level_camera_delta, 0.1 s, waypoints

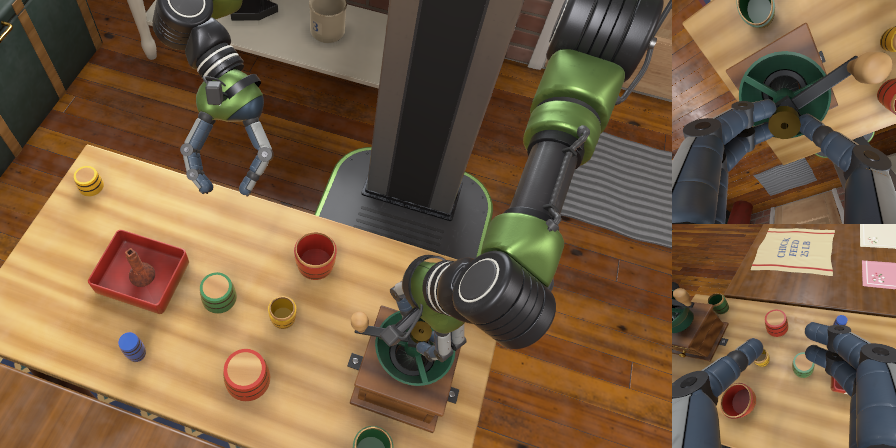R -133 725 493, -5 57 -82, -100 0 6, 38, tips 0 -28 145, 12 27 146, -12 27 147. L 134 785 302, 0 100 -1, -62 1 79, 19, tips 0 21 145, 12 -16 146, -12 -15 146. Base. Camera 990, 2 86 51, 100 -3 0

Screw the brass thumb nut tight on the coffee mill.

R500499500500500500501t500500500i500501500m500500500 L500499500501493500501t500501500i500498500m500499500 B500500500
